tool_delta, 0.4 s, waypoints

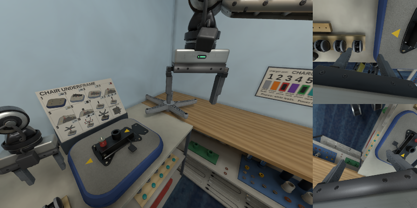R 95 118 261, 0 100 0, -100 0 3, 110. L -364 363 206, 5 100 -6, 81 -1 59, 68. Base. Head 2 27. Camera 549, 0 46 89, 100 0 0

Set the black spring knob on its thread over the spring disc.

R500500500500500500500 L475445524501502517500 B500500500
